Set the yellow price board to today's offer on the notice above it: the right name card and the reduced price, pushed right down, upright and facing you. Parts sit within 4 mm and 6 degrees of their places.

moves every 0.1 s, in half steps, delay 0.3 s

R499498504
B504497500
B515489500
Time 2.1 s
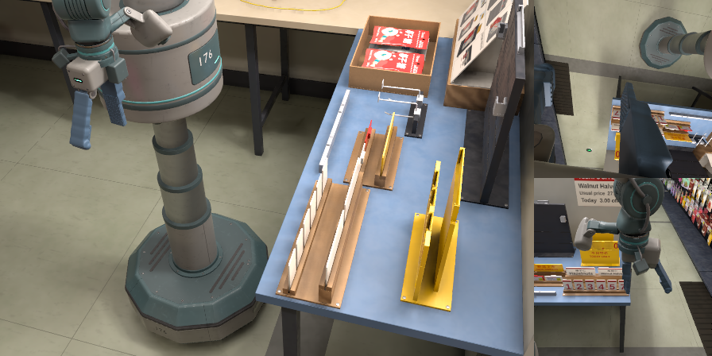C542 R421664469500600501544499590090e422524530

B528480500
R503500492 B537474500
B538474500
B531479500
B517488500
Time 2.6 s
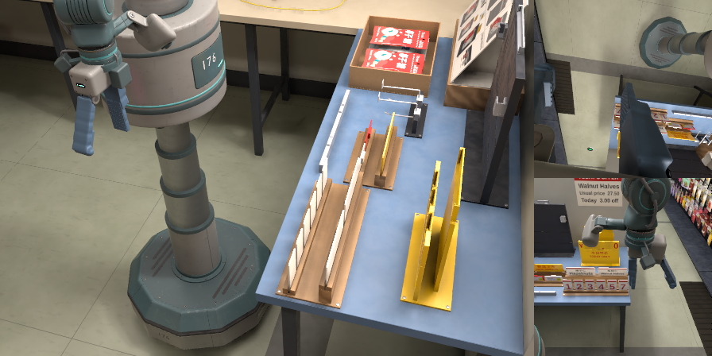C542 R424664462501600500544500590090e426525523

hold
hold
hold
hold
hold
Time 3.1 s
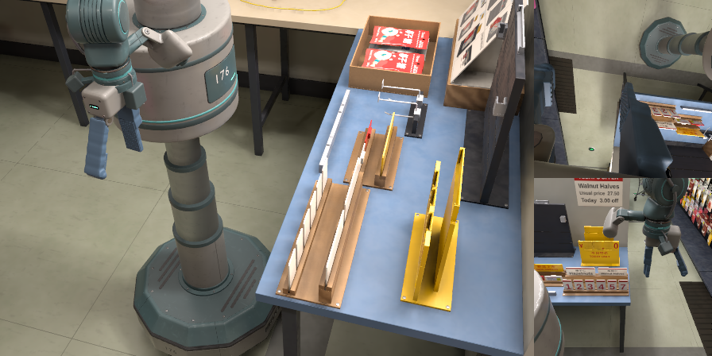C542 R431664450500600501544499590090e433524511

hold
hold
R507504510500504500460
R523512515500510500460
R548526527500520500460
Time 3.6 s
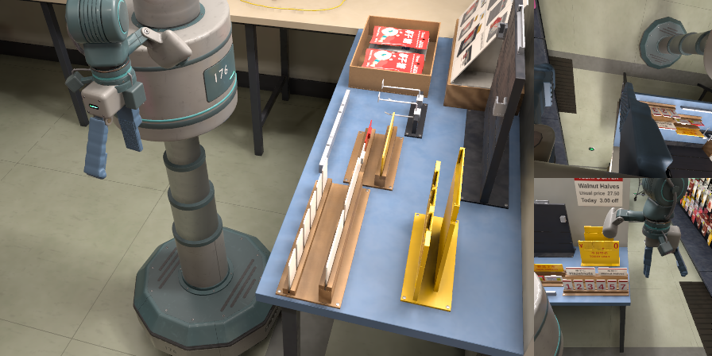C542 R431664450500600501544499590090e433525510

R564538539500528500460
R576546548498536499472
R582550551498538499500
R585550550498538499500
R585550550500538497500
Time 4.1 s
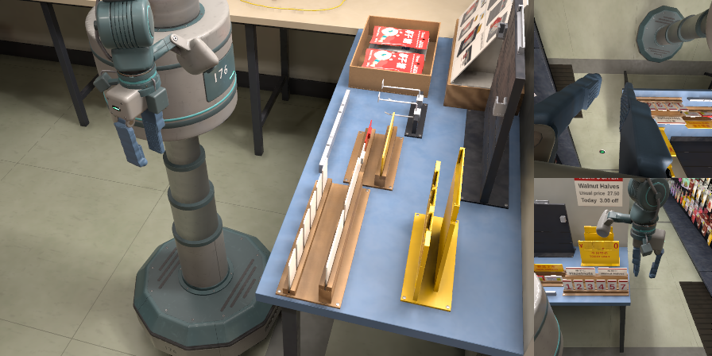C542 R442671456500600501558499581027e438526509

R587550551500538497500
R585550553500538497500
R587550551500538497500
R585552550501540498500
R585552550501540498500
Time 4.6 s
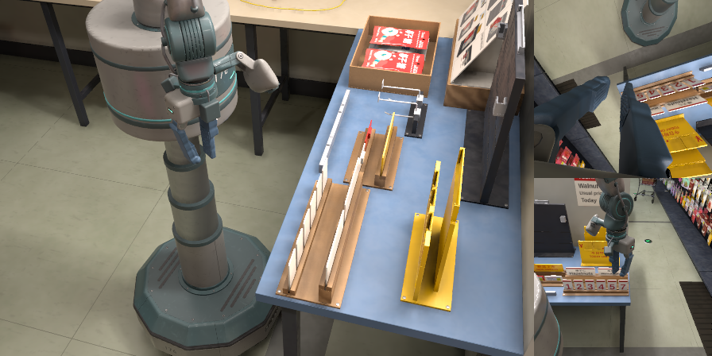C542 R464684469500600500582500557022e452530504

R585550550500538497500
R587550551498538499500
R587550551498538499500
R587550551500538497500
R585550550500540497500
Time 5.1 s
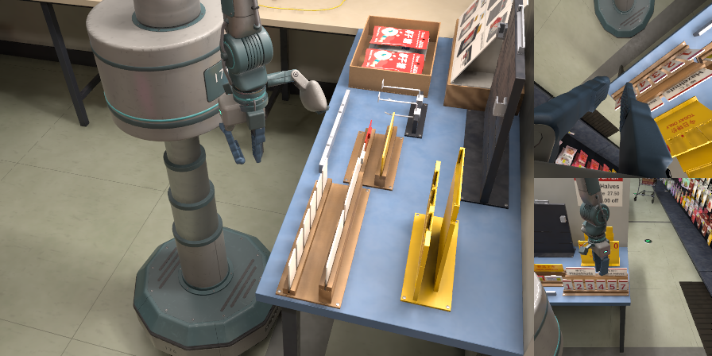C542 R484697480500600501596500528022e471540502

R586550549500540497500
R588552550498538499500
R583556549498538499500
R576562546498536499500
R559566535500526497500
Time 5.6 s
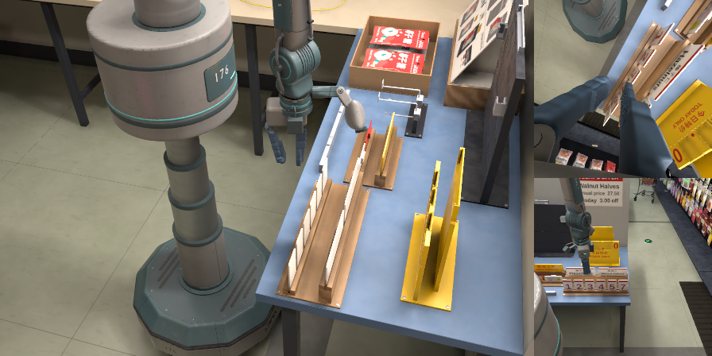C542 R508712494500600500600500490022e493552506

R540564523
R519548512
R506530505
R499514502
R499504502500500500500
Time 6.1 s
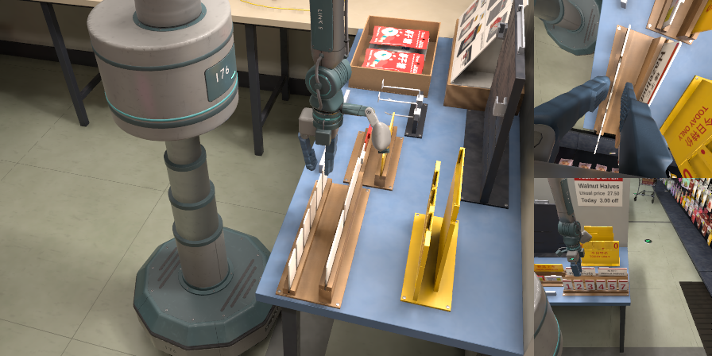C542 R524729503500600500595500469022e510568512

R499498502
hold
hold
hold
hold
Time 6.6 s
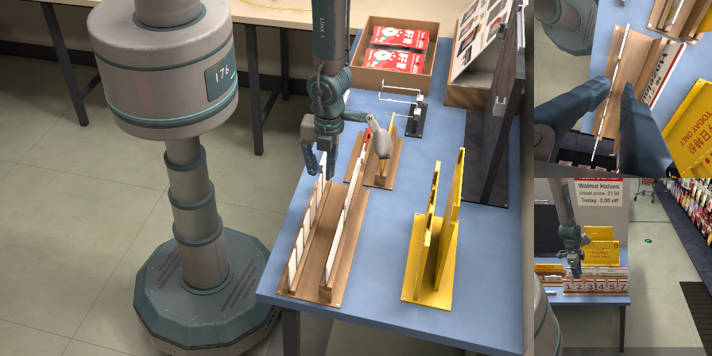C542 R524732503500600500595500469022e512572511

R498496503
hold
R499496502
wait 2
R494504505
R488512509
R483526512
R483536512
R485542509
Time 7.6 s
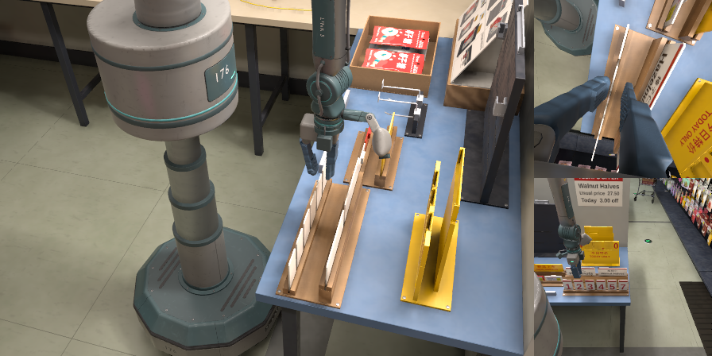C542 R524732503500600500595500469022e512572511

R492542504
R495532504
R496520502
hold
hold
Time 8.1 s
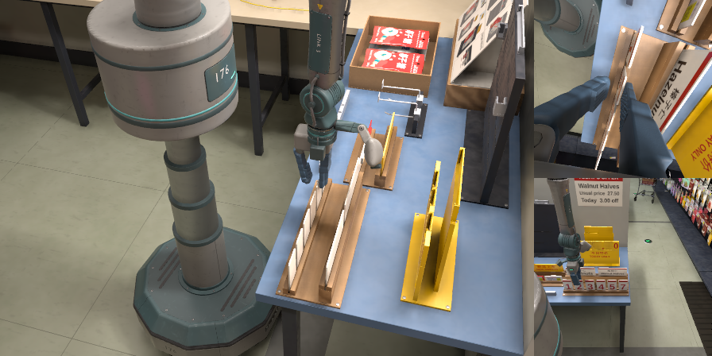C542 R521741505500600500595500469022e515581509

R499498502
R498498503500500500478
hold
hold
hold
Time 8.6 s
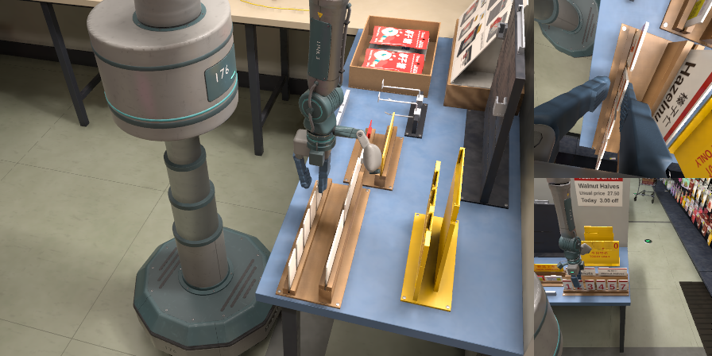C542 R520744505500600500595500469022e515584509

R499498502
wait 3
R499484502
R499466502
R499438502
R499414502
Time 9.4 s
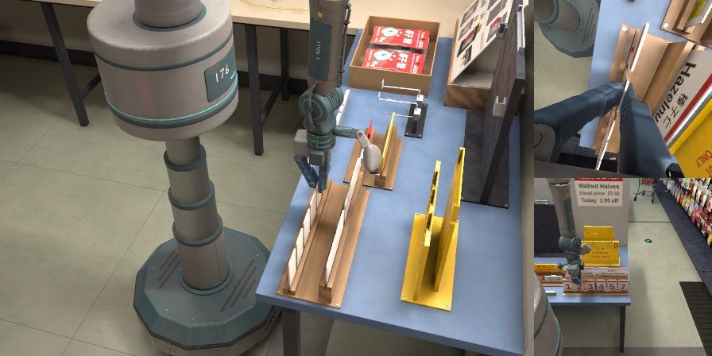C542 R520744505500600500595500469002e515584509

R503396500
R510390497
R529394489
R551406479
R573426470
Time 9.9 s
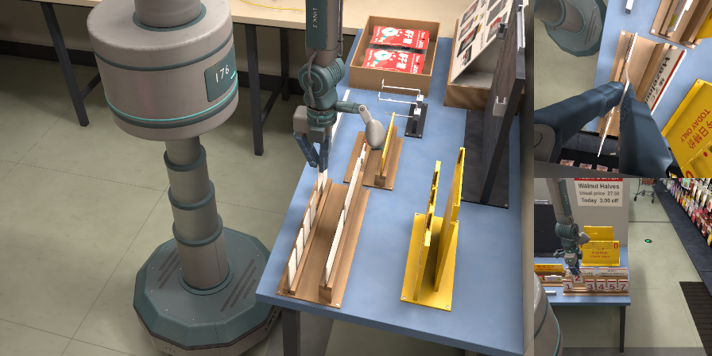C542 R521725505500600500595500469001e511568512

R586442463
R594452459
R597456459
R596458460
R596458460
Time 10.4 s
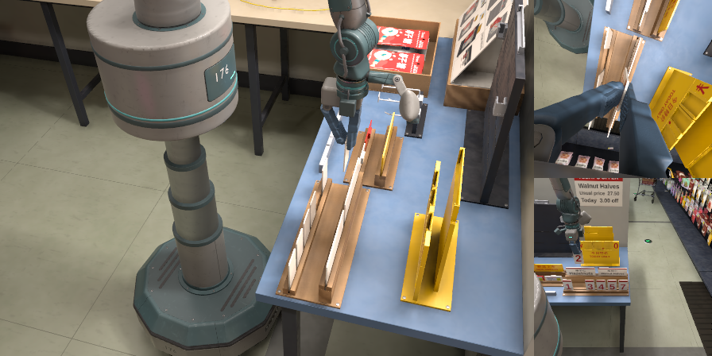C542 R538705498499600500595501469001e505553519

R594458459
R593460461
R588466464
R578478467
R561500473
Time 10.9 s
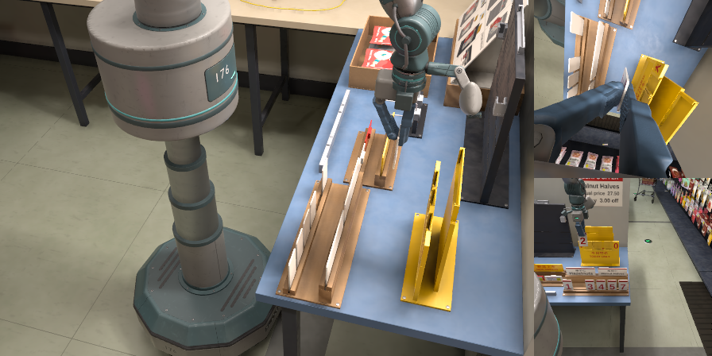C542 R561696488499600501595501469001e509557520

R543516483498502499500
R523522493
R510516497
R500508500
hold
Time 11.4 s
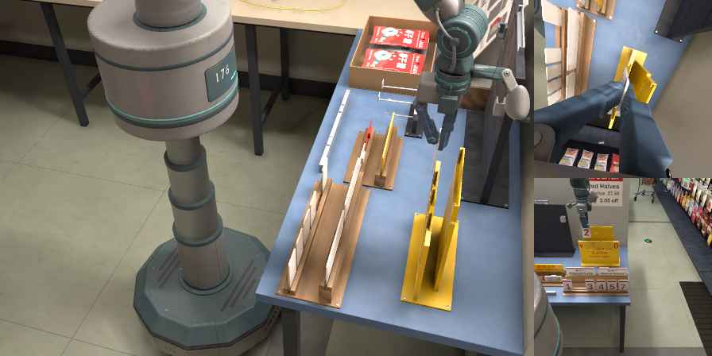C542 R580694480499600500595501468001e515568518

hold
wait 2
R503504502
R508510503500498500500
R505516504
R502514501
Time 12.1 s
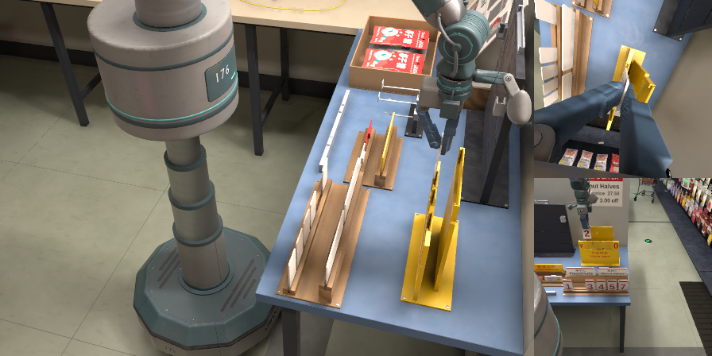C542 R581696479500600500595500468001e516571518

R499516502
R499518502
R498526503
R499530502
R499538502
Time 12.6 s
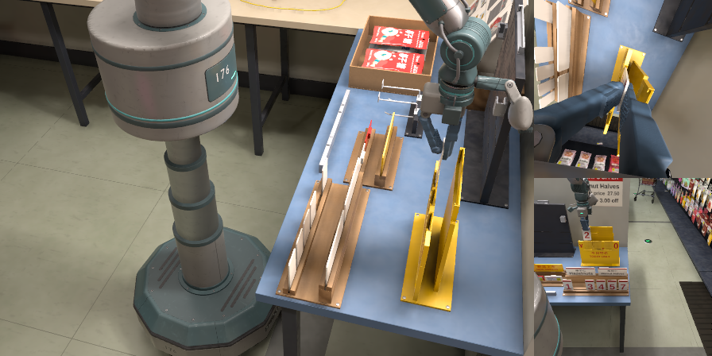C542 R582700480500600500595500469001e517575517

R499544502
R499544502
R499536502
R499524502
R499516502498500499500
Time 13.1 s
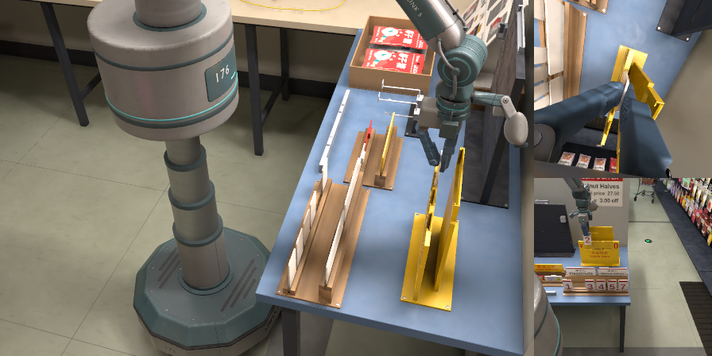C542 R582710480499600500595501469001e519581516

R499506502
R499500502
hold
hold
R499498502500500500516
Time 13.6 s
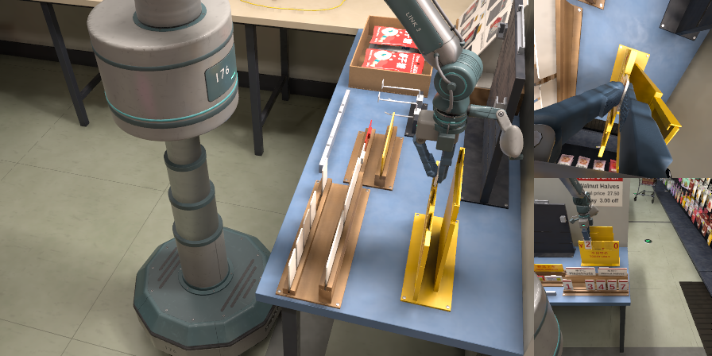C542 R582716480500600500595500469001e521586516

hold
hold
R497498500
R497490500
R500478500
R502454501
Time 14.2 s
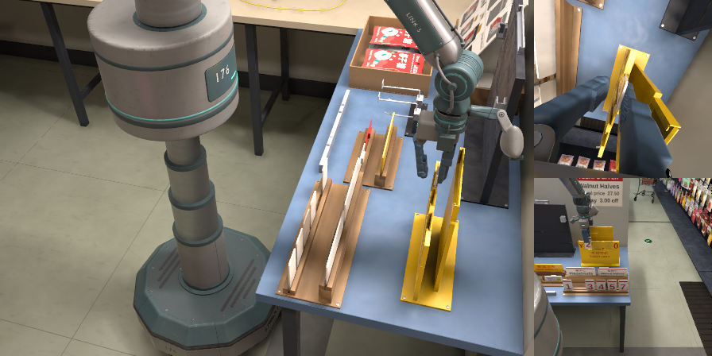C542 R582716480500600500595500469022e521586516

R499428502
R474432501
R436464498
R402502496
R394522494
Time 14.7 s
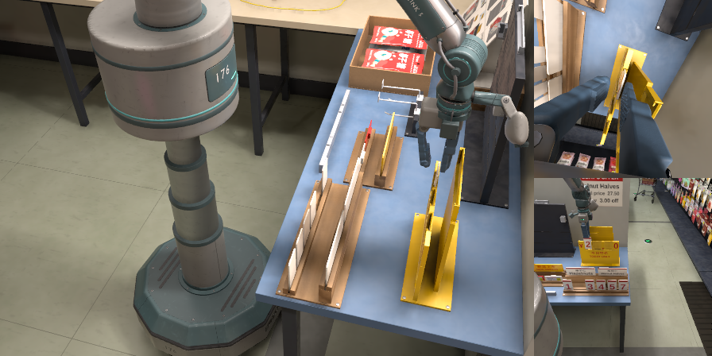C542 R583706479500600500595500469022e519580517

R392532496
R392534496
R392532496
R394530497
R394532497
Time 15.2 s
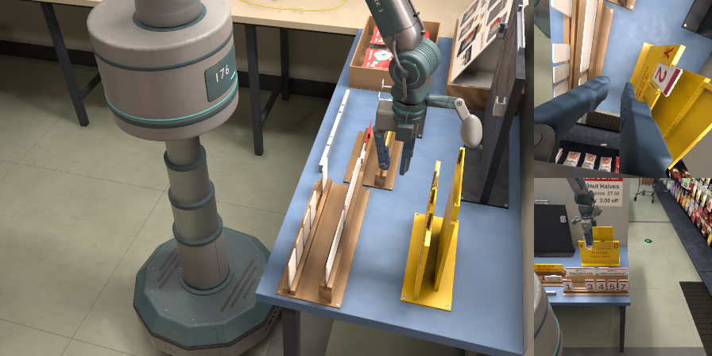C542 R558709478500600500595500469022e511568513

R392532496
R394532497
R394534497
R408540498
R428546498
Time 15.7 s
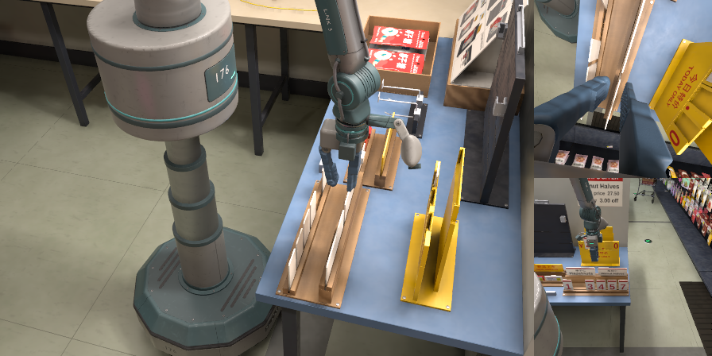C542 R531718476500600500595500469022e503565504

R454544500
R476534502500500500500
R490520503
hold
hold
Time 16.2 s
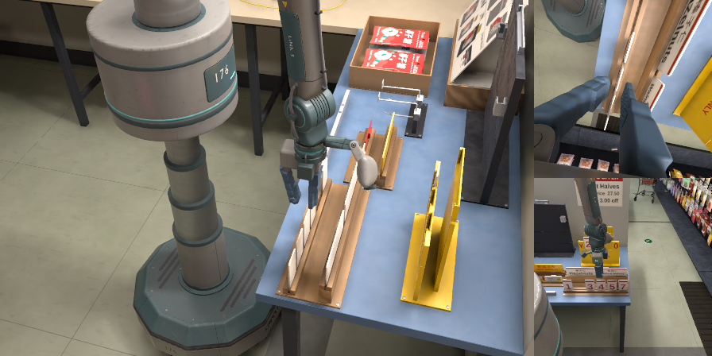C542 R513728476500600500595500469022e496570495

hold
hold
hold
R502506501
R502516501
R500532503
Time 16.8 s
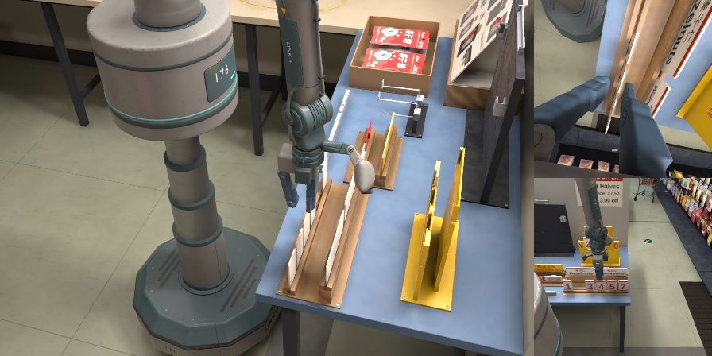C542 R511730476500600500595500469022e496572493

R500542503
R499546504
R500542503
R498532503
R496520502
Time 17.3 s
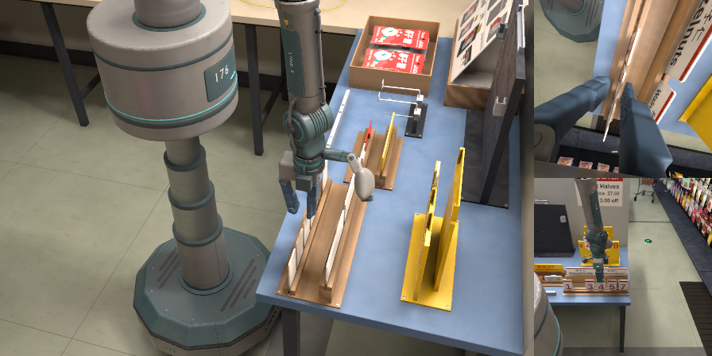C542 R512737476500600500595500469022e498578492

R495508504
hold
hold
R500496503500500500478
hold
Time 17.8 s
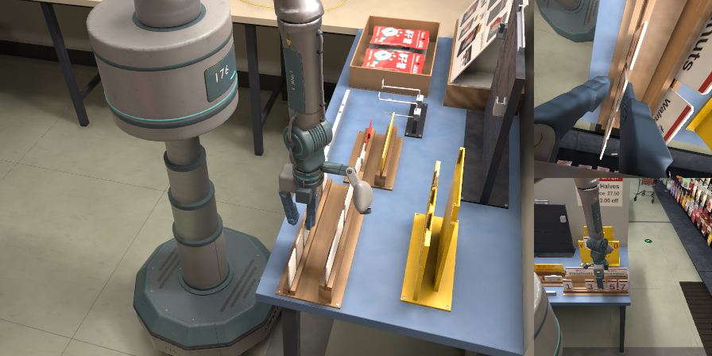C542 R511745476500600500595500469022e499586490

hold
hold
hold
hold
hold
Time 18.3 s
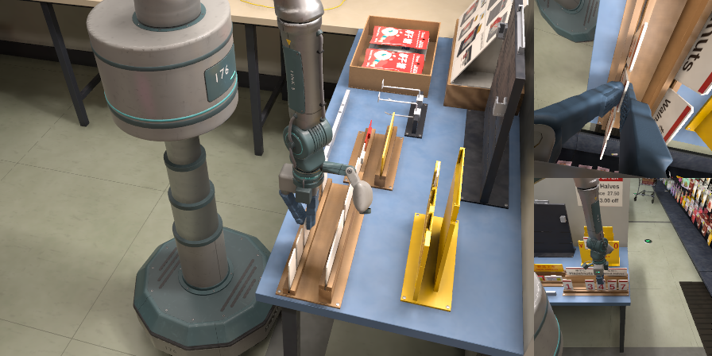C542 R511745476500600500595500469002e499586490

hold
R499484502
R499466502
R499436502
R499414504
R503396502
R512390501
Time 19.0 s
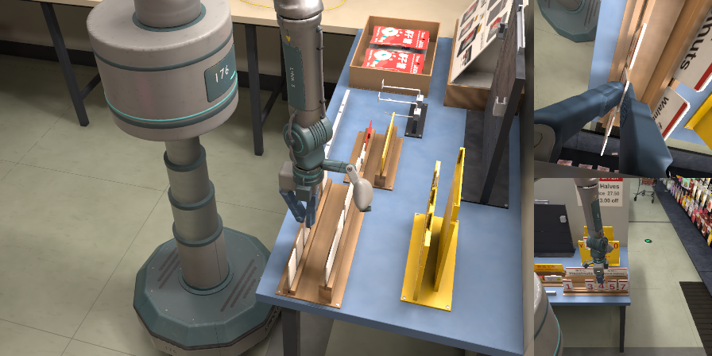C542 R511742476500600500595500469002e499583491

R534396498
R556408495
R582428492
R597444489
R604458486
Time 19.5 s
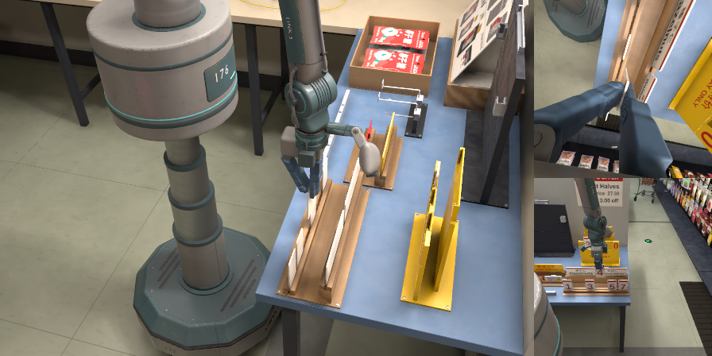C542 R515717475501600500595499469002e494561499

R604462486
R605462488
R605462488498500496500
R605462488
R604464486
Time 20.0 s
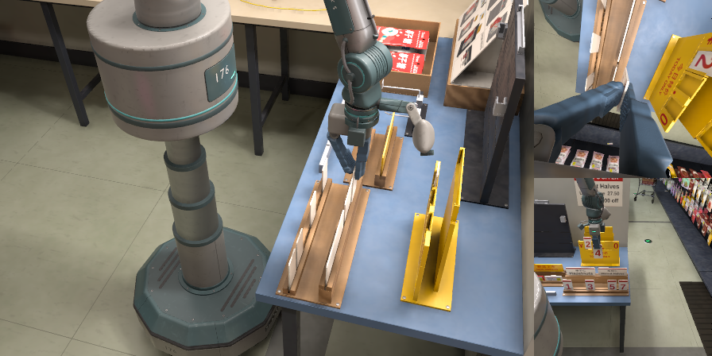C542 R539703472499600500595501469002e500558507

R597470489
R585480487
R564500492
R545518494
R524524498
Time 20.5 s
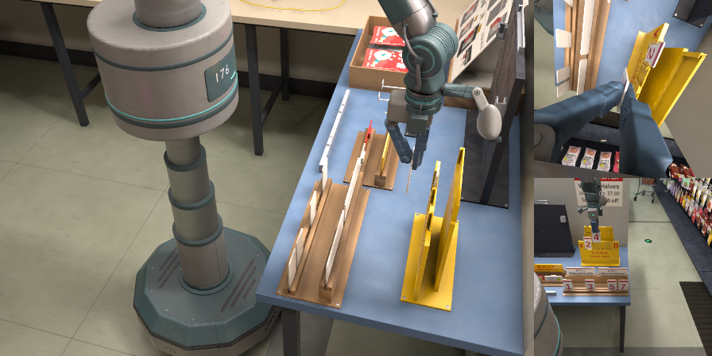C542 R566695468500600500595500469001e508565511

R511518499
hold
hold
hold
hold
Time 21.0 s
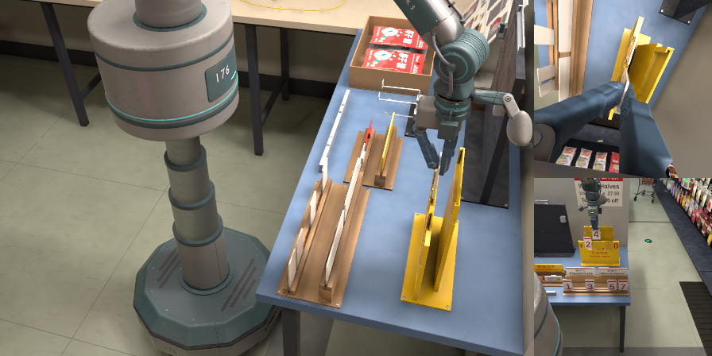C542 R577698466501600500595499469001e513575511

hold
R499502502
R499506502
R499512502
R499518502
R498526503
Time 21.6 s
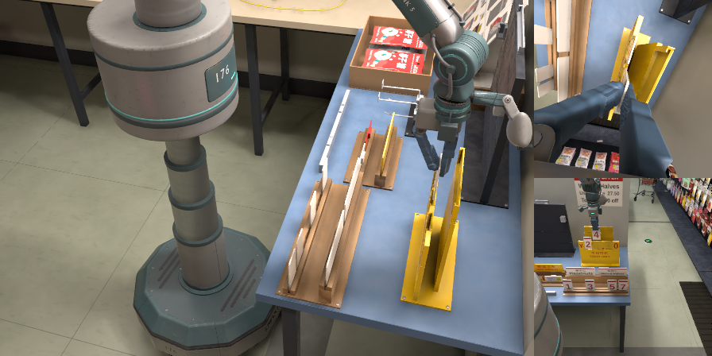C542 R578699466501600500595499469001e514576510

R498532503
R499538502
R499544502
R499542502
R499536502
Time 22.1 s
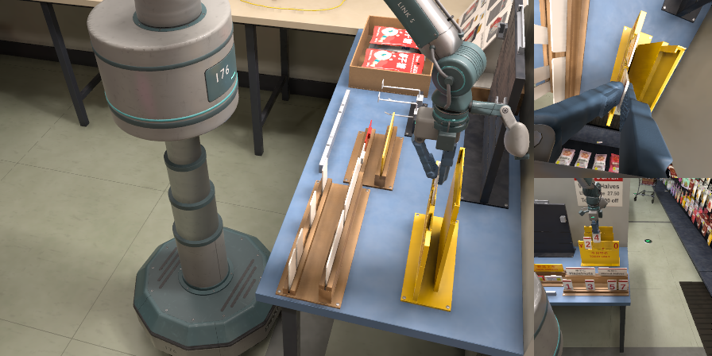C542 R578705466501600500595499469002e515580510

R499524502
R498516503
R499506502
hold
hold
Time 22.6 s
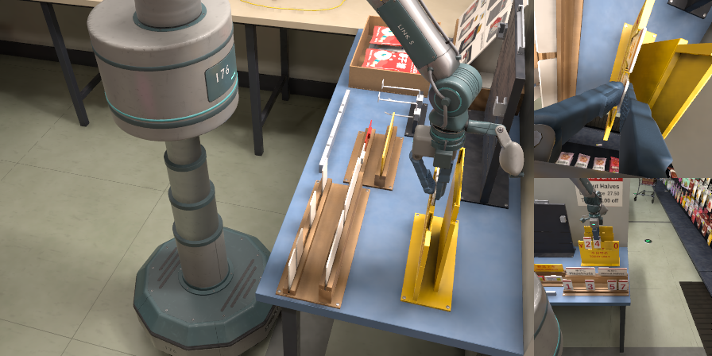C542 R578715466501600500595499469002e516588508

R499498502500500500516
hold
hold
hold
R498494503
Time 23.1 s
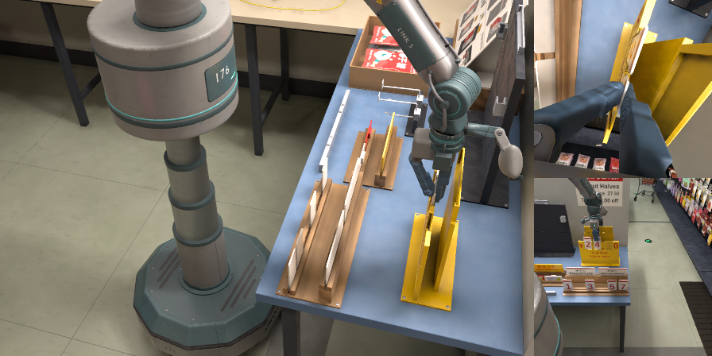C542 R578716466501600500595499469001e517589508

R500484503
R500468503
R500442503
R492424501
R456444499
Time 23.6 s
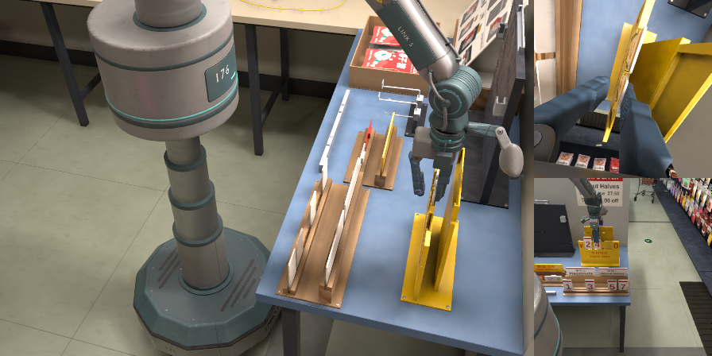C542 R578715466501600500595499469022e517589508

R417484497
R395516495
R392528493
R394532494
R392532496
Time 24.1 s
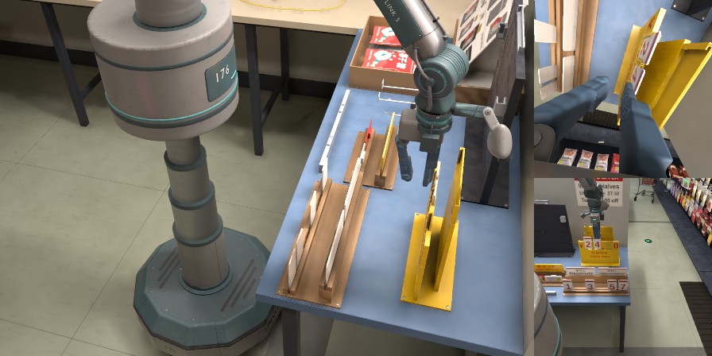C542 R567705465501600500595499469022e511575508

R394530497
R392532496500500503500
R394532494
R395532495
R395532495
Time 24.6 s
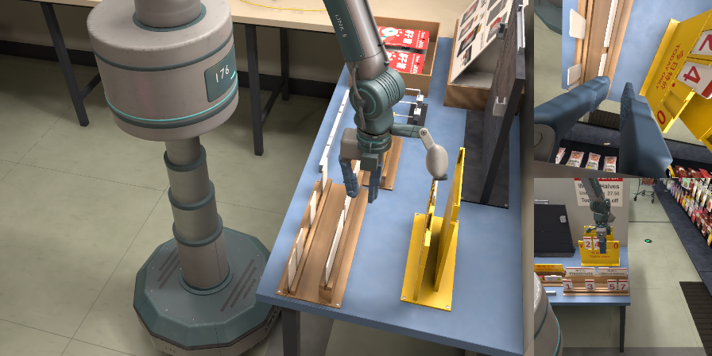C542 R540713463501600500595499469022e502568501

R400536496
R417542497
R440546499
R466540502
R486528502
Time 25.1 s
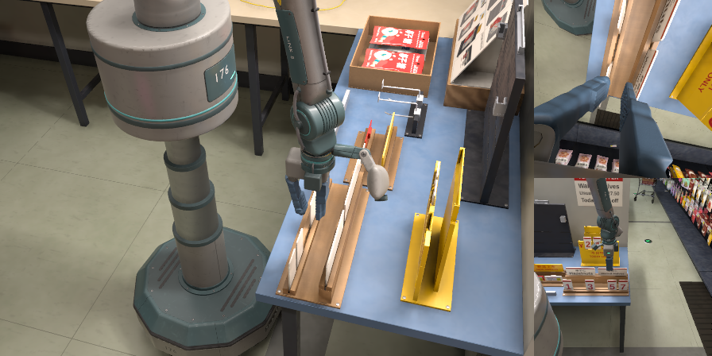C542 R513723461501600500595499469022e492569492

R498512503
hold
hold
R499496502
hold
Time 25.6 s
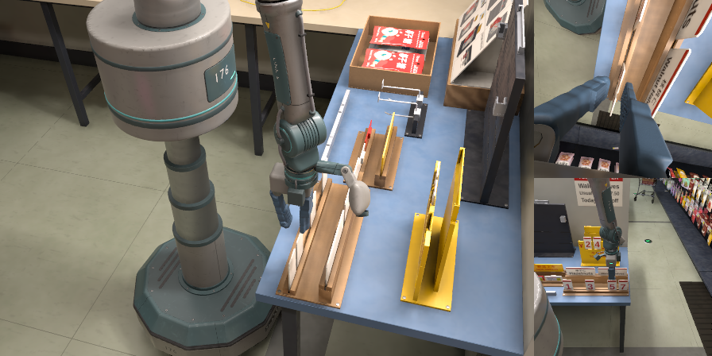C542 R507731461500600500595500469022e489575487

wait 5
R499498504
hold
hold
hold
R500506503
R500516503
R500530503
R500540500
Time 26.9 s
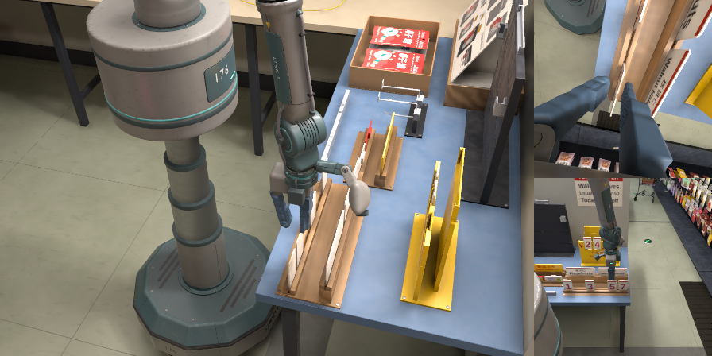C542 R507731461500600500595500469022e489575487

R498546503
R498544503
R496532502
R495520504
hold
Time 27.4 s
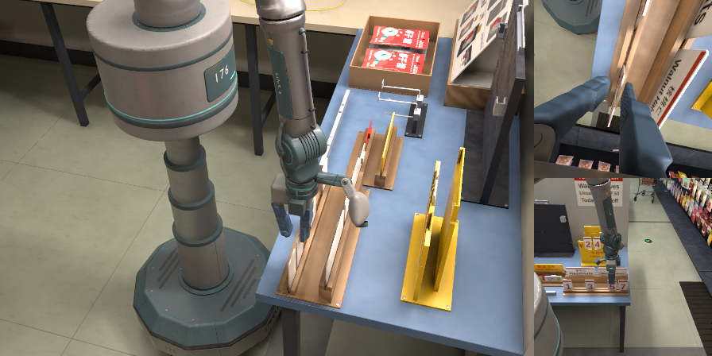C542 R507740461500600500595500469022e491583485

hold
hold
R499498502500502500478
hold
R499498502500500500500
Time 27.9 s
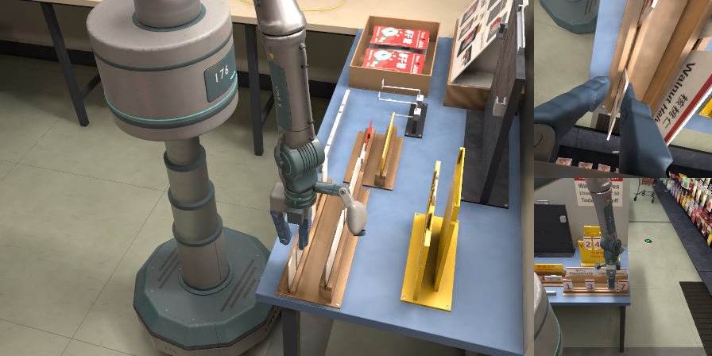C542 R507745461500600500595500469022e491588484

hold
hold
hold
R500496503
hold
hold
